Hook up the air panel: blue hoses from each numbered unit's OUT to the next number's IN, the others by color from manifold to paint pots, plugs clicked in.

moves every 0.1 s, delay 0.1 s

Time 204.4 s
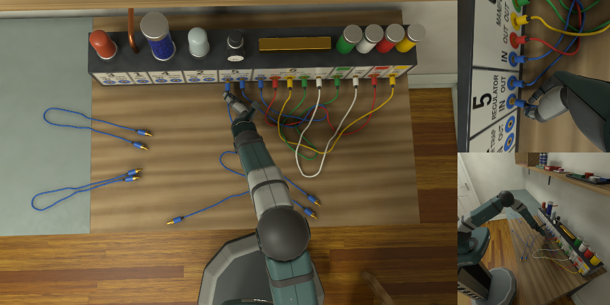C583 R505807331442532575553584505001t515534624i516558626m507543574e529697236

R501499502t500504500i500495500
R501499503t500504500
R500497507t500501500i500498499
R500496511t501505498i502492497m500500499
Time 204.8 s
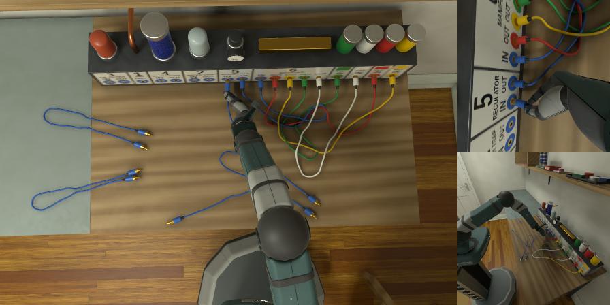C583 R505807332442532575553584505000t515536625i516555626m507543574e529697236

R500495514501500500500t501511496i502486495m500500497
R500494516501500500500t502515495i503483494
R499494518i503483494m500500497
R498494519m500500497
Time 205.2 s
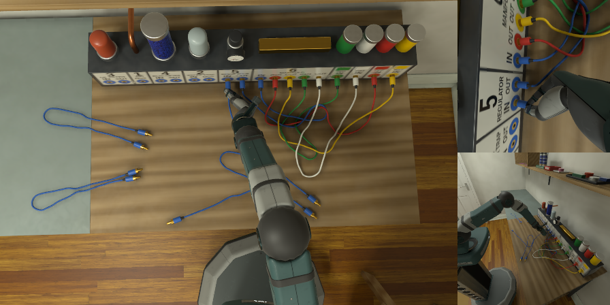C583 R505807334443534575554584504000t514538624i516555626m507543571e529699237

R498493517m500500497
Rm500500497
hold
Rm500500497
R497494515
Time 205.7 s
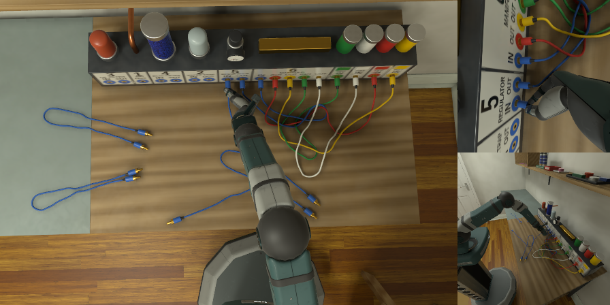C583 R505807334443534574554584503000t513538624i516555626m507543567e529699237

R498497507t503508497i502489496m499500500
R499500498503499500500t502498500i500502499m500499503
R501500493t501490500i499510499m500500507
R503498489t501496500i499506499
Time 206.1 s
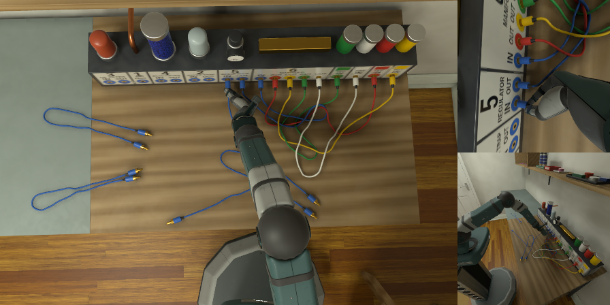C583 R505807334442533575554584505000t515536624i516556626m506543568e529698237

R510493485501499498500t500491500i499511500m500501504
R514488481502497496500m500500502
R508482468503489491500t500496500i500505500
R497479455505482486500
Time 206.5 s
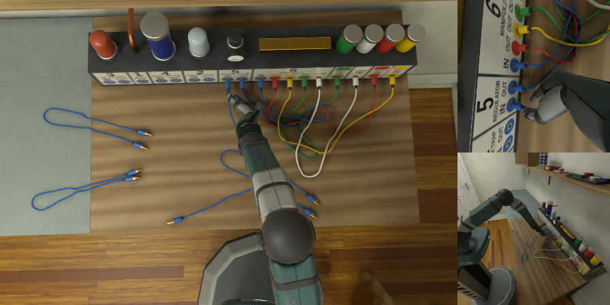C583 R509803327441534573557581509013t515527624i515567625m507543573e532690232

R484478449506476483500
R475480448506473482500
R471482448506472482500
R470484447507471482500
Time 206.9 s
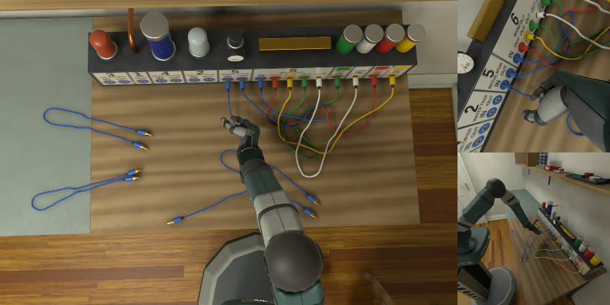C583 R502795305428544554567564537013t515527624i515567625m507543574e530677221

R469487446508470481500
R467492446508469481500
R467497446509469482500
R466501445509469483500
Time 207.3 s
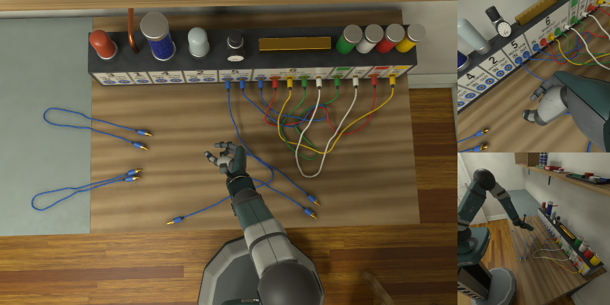C583 R491791282425560528559540570013t515527624i515567625m507543574e526669211

R466506445510469483500
R466510446510468484500
R467514447511468484500
R467516448511468485500
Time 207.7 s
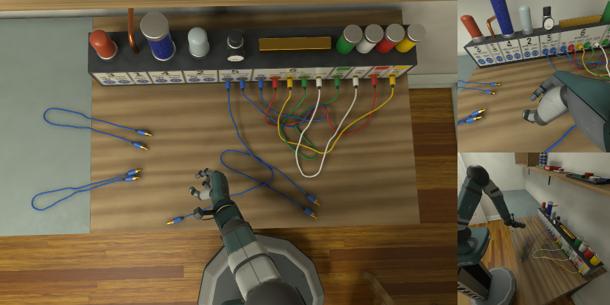C583 R479794259434575506528517595013t515527624i515567625m507543574e519668206

R470519451511470487500
R473522458510473489500
R482524473507482492500
R490523487504490496500
